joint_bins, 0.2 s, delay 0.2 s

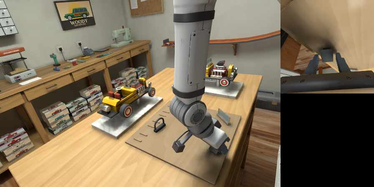R joints -14 33 142 -47 35 -7, 322 -31 32, -21 -49 -85, 92 -39 0, 44. Torso joints 543. Camera 213 403 451, 62 -66 -43, -77 -62 -15

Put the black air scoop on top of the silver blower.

128 128 128 128 128 128 102 128
